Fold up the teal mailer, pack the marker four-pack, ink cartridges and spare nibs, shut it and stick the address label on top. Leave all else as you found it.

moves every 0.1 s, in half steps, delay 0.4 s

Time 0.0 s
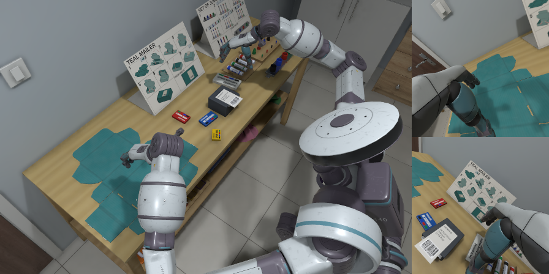C552 R543730548500600500407500536119t521486652i530630654m506630655e670723534 L450748407500600499593499463119t522514652i530370654m506370654e481736291

hold
R500496500 L500496500
R500486500e500490500 L500486500e505510512
R501472499e500478500 L500472500e509512516
R501460499e501464499 L500462500e511500517
R501454499e503454500 L501454499e511490517
R500444500e503444500 L501444499e511482520
R500446500501500501500e504444499 L500446500e509476516
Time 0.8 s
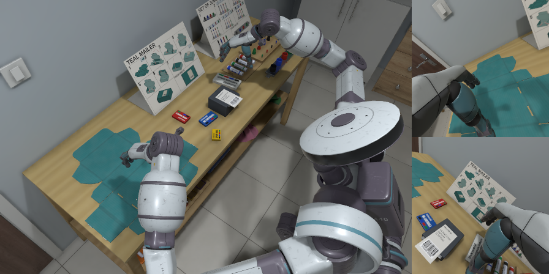C552 R543727548500600500407500536119t521486652i530630654m506630655e670721534 L450744408500600500593499463119t522514652i530370654m506370654e481737293

R500450500e504446499 L501450501e508472514
R501456501e504450499 L500454500e508472512
R500456503e504448499 L500456500e508472509
R500458500e504448499 L499456501501500501500e508470509
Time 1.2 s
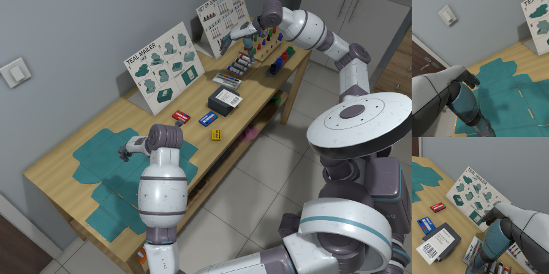C552 R543718548500600500407500535119t521486652i530630654m506630655e670713534 L450735407500600500593499463119t522514652i530370654m506370654e483735296

R500456500e503448500 L499456501e508470509
R500456500e503450500 L500456500e508470509
R500454500e504448499 L500456500e508468509
R500454500e504446499 L500454500e507466510
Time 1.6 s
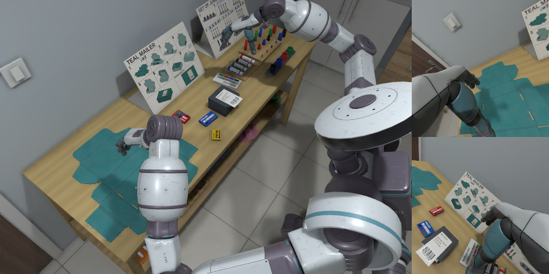C552 R543707548500600500407500536119t521486652i530630654m506630655e671698533 L450724407500600500593500463119t522514652i530370654m506370654e485727299

R500458500e504450499 L500460500e508470509
R500460500e506450497 L500462500e510472510
R500458500e506444497 L500458500e510468510
R500456500e509440497 L500456500e511468512
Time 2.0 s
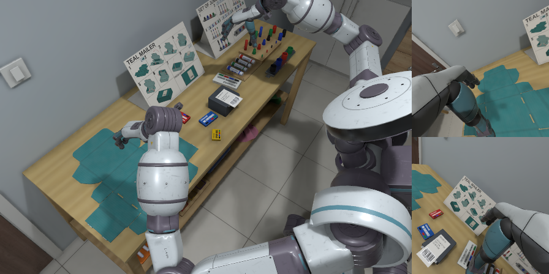C552 R543697548500600500407499535119t521486652i530630654m506630655e672687533 L450714407500600500593500463119t522514652i530370654m506370654e487720301

R500462500e509440497 L500462500e514472512
R500470500e509444497 L500472500e517478509
R500484500499500499500e506458497 L500484500499500499500e517490509
R499498501e501478499 L500498500e512506510
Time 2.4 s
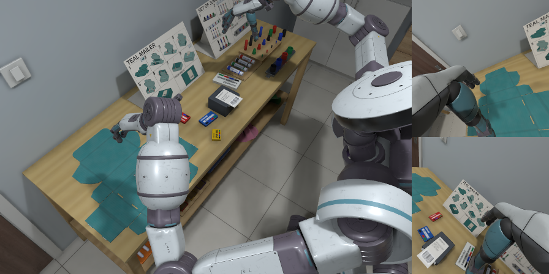C552 R543689548500600500407500535119t521486652i530630654m506630655e673678533 L450706407500600500593500463119t522514652i530370654m506370654e488716303

Le505510509
hold
L500494500
hold
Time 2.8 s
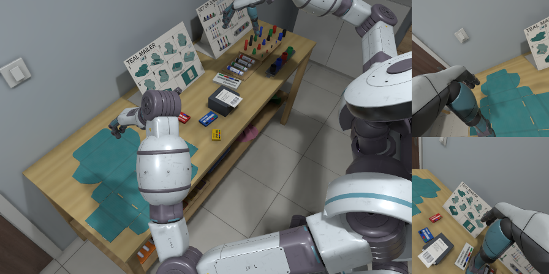C552 R543684548500600500407500536119t521486652i530630654m506630655e675667532 L450701407501600500593499463119t522514652i530370654m506370654e491711305

hold
B500502499
B501505497
B502509495
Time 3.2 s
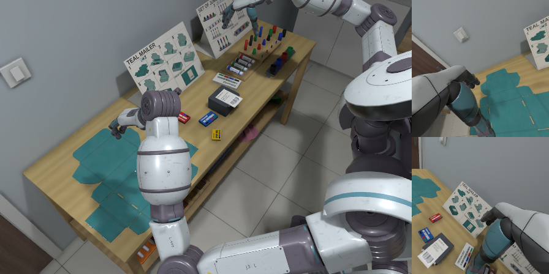C552 R542685548500600500407500535119t521486652i530630654m506630655e675666532 L450702407501600500593499463119t522514652i530370654m506370654e492713306

B502514494
L497500497 B503518492
B504521490
B504525487
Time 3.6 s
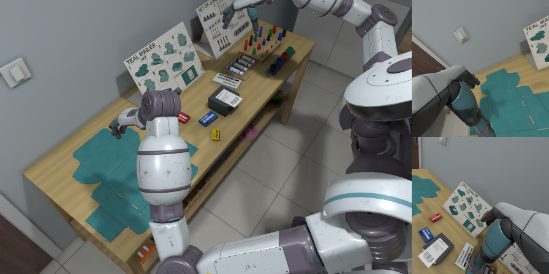C552 R543685548500600500407500536119t521486652i530630654m506630655e675666531 L450702408501600499593499463119t522514652i530370654m506370654e491713305

B505528486
B505531485
B506533484
B506535482
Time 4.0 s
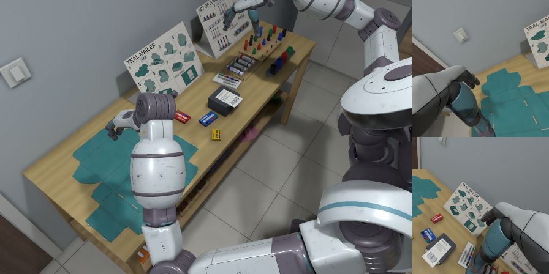C552 R544685542500600500408500539119t521486652i530630654m506630655e675666522 L446702405501600499592499460119t522514652i530370654m506370654e484713302

B507537481
B507538481
B507539481
B507540480
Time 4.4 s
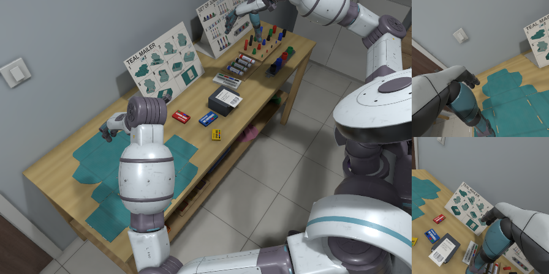C552 R545685535500600500410500543119t521486652i530630654m506630655e676666508 L441702402501600499590499456119t522514652i530370654m506370654e474713297

B507540480
B507539481
B507538481
B507537482
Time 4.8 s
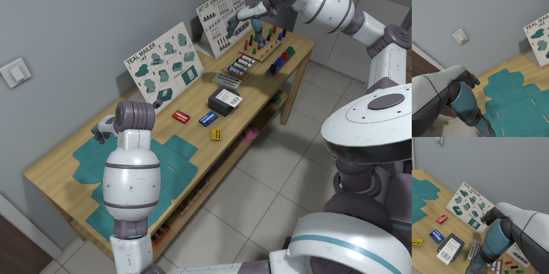C552 R546685527500600500412500548119t521486652i530630654m506630655e675666496 L436702399501600499587499451119t522514652i530370654m506370654e465713294

B506535482
B505533484
B505530485
B505528486
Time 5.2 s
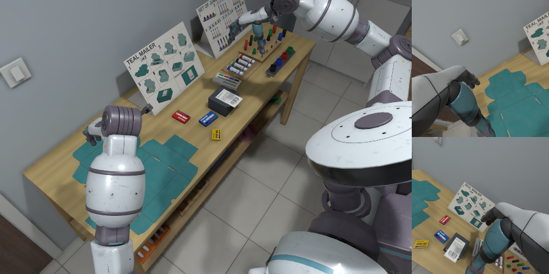C552 R547684516500600500415500553119t521486652i530630654m506630655e673666475 L429702396501600499584499446119t522514652i530370654m506370654e450713289

B505525487
B504521489
B503517492
B502513494
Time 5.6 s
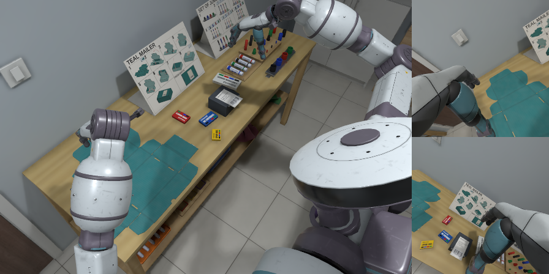C552 R547684510500600500417500556119t521486652i530630654m506630655e672666465 L424702394501600499582499443119t522514652i530370654m506370654e442713286

B501509495
B501505497
hold
hold
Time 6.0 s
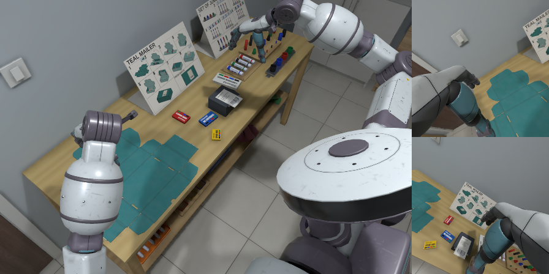C552 R546684505500600500419500559119t521486652i530630654m506630655e670666456 L420702393501600499580499440119t522514652i530370654m506370654e435713285

hold
hold
hold
hold
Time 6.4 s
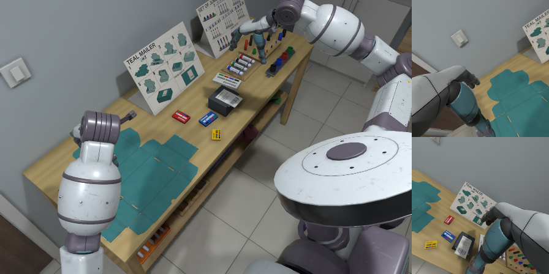C552 R547685504500600500420500559119t521486652i530630654m506630655e670666453 L420702393500600499580499440119t522514652i530370654m506370654e433713284

hold
hold
hold
Lt500503499i500495498m500498499
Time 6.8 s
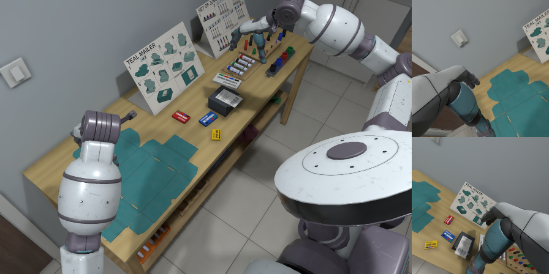C552 R547684504500600500420500559119t521486652i530630654m506630655e670666453 L420702393500600499580499440119t522514652i530370654m506370654e433713284

Lt498513494i500490495m500490495
Lt498522488i500477485m500481487
Lt501525482i500475482m500478484
Lt499517485i500480481m500480483
Lt501509491m500489490
Lt500504495m500494494
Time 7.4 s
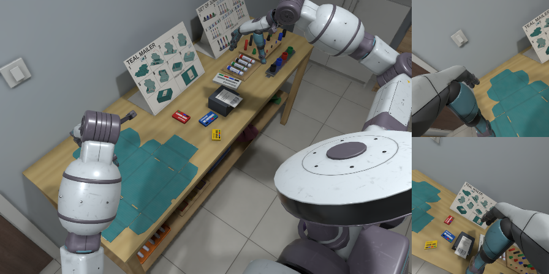C552 R547684504500600500420500559119t521486652i530630654m506630655e670666453 L420702393500600499580499440119t521518650i530368653m506367653e433713284

hold
hold
hold
Rt500497499i500505498m500502499
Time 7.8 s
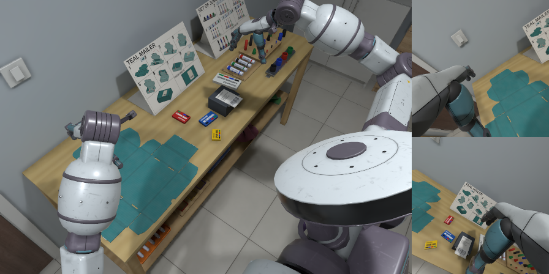C552 R547684504500600500420500559119t521486652i530630654m506630655e670666453 L420702393500600499580499440119t520542632i530342632m506342634e433713284

Rt499487494i500516492m500510495
Rt499478488i500523485m500520487
Rt501475482i500525480m500521484
Rt499482485i500516485m500519483
Rt501491491i500509489
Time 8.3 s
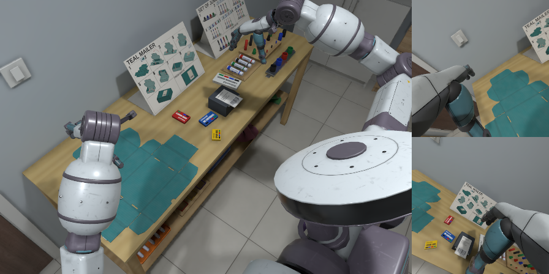C552 R547684504500600500420500559119t521485651i530632653m506632654e670666453 L420702393500600499580499440119t521544630i530340630m506340631e433713284

Rt500496495m500507494
hold
R499502502m500501499 L502502501t500498501i500501501m500502501
R502520513500496500500 L514516504500506496500t500495504i500505505m500505505
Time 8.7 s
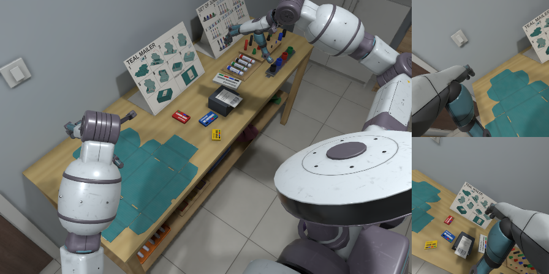C552 R547684504500600500420500559119t521457633i530658633m506658633e670666453 L420702393500600499580499440119t521544630i530340630m506340631e433713284

R502542527500492500500 L529534506502514489500t500492508i500508508m500508508
R498576541501486503500 L548560513503522483500t500490510i500511510m500510510
R492596551501482503500 L564578518504528479500t500489509i500511509m500511509
R483604543500482500500 L568578516505528477500t500489507i500511508m500511508
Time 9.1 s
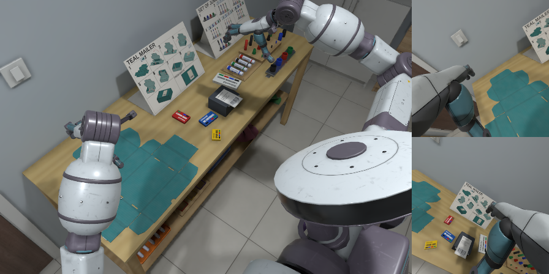C552 R547686505500600500419500559119t521455630i530660630m506660631e670667453 L421703394502600500579499438119t521542631i530342632m506342633e433714284

R477586530502484501500 L562566510506524478500i500511508m500511508
R470580519502482501500 L560560506506522478500i500511507m500511507
R455594512500478500500 L571568506510526473500t500497502i500511507m500511507
R436608508500474500500 L587578507514530469500t500498502i500511506m500511505
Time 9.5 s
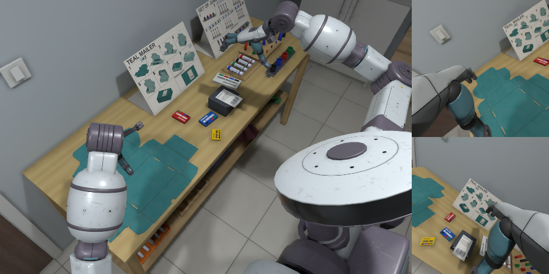C552 R545704514500600500413500549119t521455630i530660630m506660631e668674454 L434717397515599501566490425119t521530643i530355644m506355645e438725282

R418616496503472499500 L600586501519532465500t500495503i500512504m500511503
R406606485503470499500 L606582495523532462500t500493504i500512502m500511501
R398592471503470499500 L608572484528528458500t500491505i500509501m500511500
R392584462503468499500 L608566477533524457500t500490505i500508500m500511500
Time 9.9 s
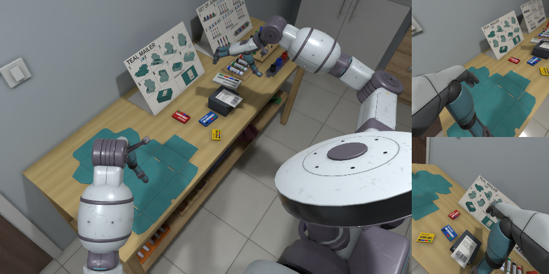C552 R536724516499600499406499534119t521455630i530660630m506660631e658694456 L450731399533594503548486413119t521524647i530368653m506369654e447738278

R389576455504468500500 L604560472537518455500t500489503i500509500m500511500
R386566449503468502500 L598554466540512454500t500488502i500510500m500511500
R386556444503468502500 L586546459540504454500t500489501i500509500m500505500e613566403
R389544439503470502500 L574540452539496459500t500490500i500503500m500504500e618554399
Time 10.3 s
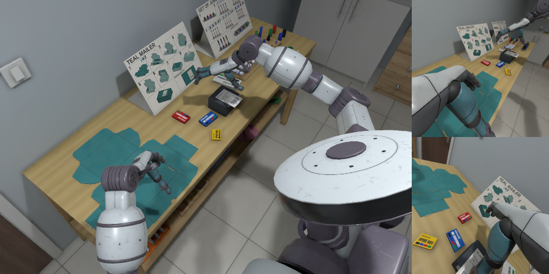C552 R517742512499600500401499515119t521455630i530660630m506660631e643709458 L471744398555583509528492404115t521516651i530381655m506381655e458751271

R393534437506470501500 L557534446537488462500t500490500i500502500e634550404
R400530437506472501500 L545532441535482463500t500491500
R402526438505472503500 L537532436532478463500t500499500i500503499m500502499e650530412
R397520430505470503500 L529536426528470466500t501487500i500512499m500506499e637506392
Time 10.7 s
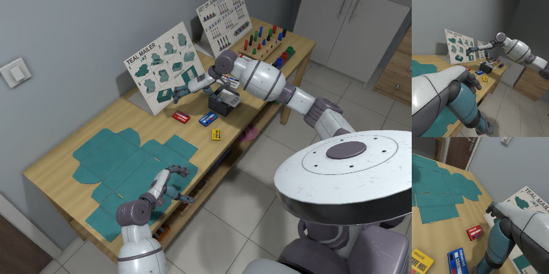C552 R493755501498600502400498491119t521455630i530660630m506660631e622721457 L491753392578557525522513403088t521501654i530393655m506392655e481768254

R393514422505470503500 L519540415527464467500t500500499i501500500m500500499e625484377
R396506417507470504500 L509544405522458469500t500499499i500496500m500498500e621468375
R401502421507470504500 L505546400517456473500i500494500e632460388
R409498423507472504500 L505548400509456477500e653458415
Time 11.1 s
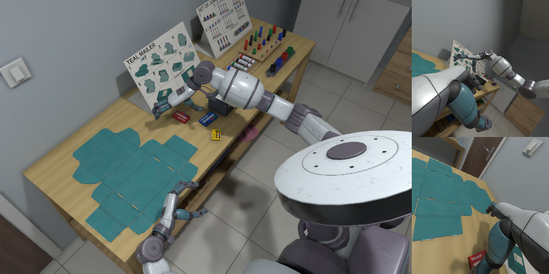C552 R469762485495600505406498467119t521455630i530660630m506660631e598728454 L502759378583524551544530415074t521491654i530398654m506396654e517776229

R415494424507474504500 L503550403503456480500e674460445
R415492420507472504500 L501556411502462482500e669464477
R410488410509470505500 L495568436500472488500
R405480402509468505500 L488580467500484493500e560498520
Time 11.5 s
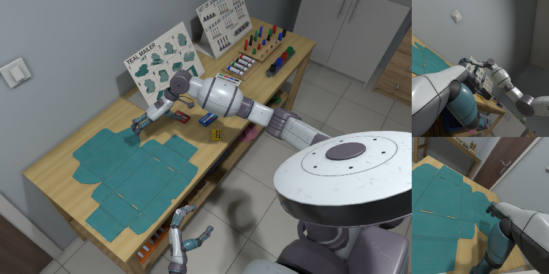C552 R448762468491599509415497447119t521455630i530660630m506660631e579730450 L502767359565502576572528437075t521490653i530395654m506394654e545769207

R407482399509468505500 L485590493e512516531
R415490408509470505500 L482586506e493524538
R440520433507478504500 L487568511e491524537
R467552461503486502500 L493550507e492516525
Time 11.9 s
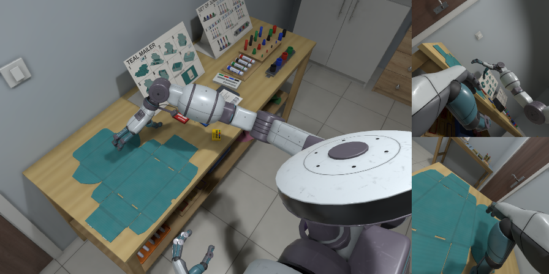C552 R433760452486598512426498432119t521455630i530660630m506660631e566729446 L502778347548497588586522454075t521490653i530395654m506394654e569764205

R489576484 L497526505
R498576496
R502572501
R499550502
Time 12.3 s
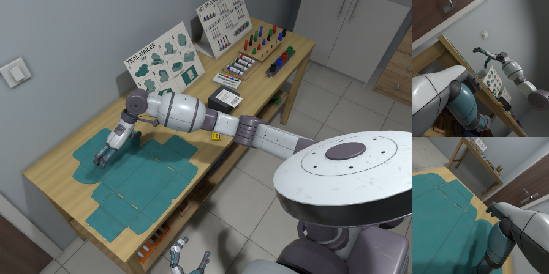C552 R417763434481597514441500419119t521455630i530660630m506660631e549728437 L498795347547496588587521455075t521490653i530395654m506394654e570769214

R500526500
hold
hold
R500500500
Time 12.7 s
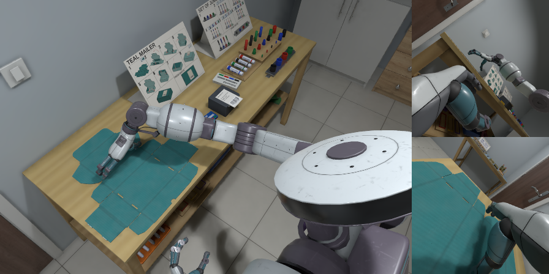C552 R416776433481597513442500419119t521455630i530660630m506660631e549732434 L498796348547497588587521454075t521490653i530395654m506394654e570769214

R500506500
R501518498
R504530498
R504532498
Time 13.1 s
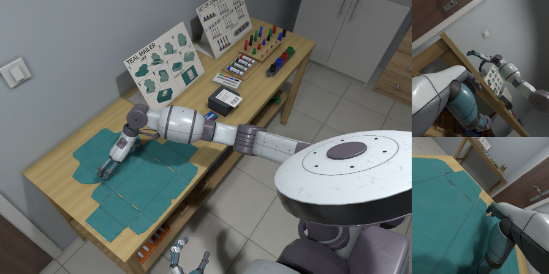C552 R416778433481597514442500419119t521455630i530660630m506660631e549733433 L498796348547497588587521454075t521490653i530395654m506394654e570769214

R501526498
R500522500
R500520500i500500501
hold
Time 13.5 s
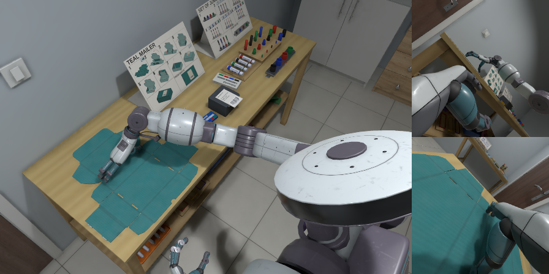C552 R417783433481597514442500419119t521455630i530660630m506660631e549735433 L498796348547497588587521454075t521490653i530395654m506394654e570769214

R500518500i501498502
hold
Rt502501501i502497503
hold
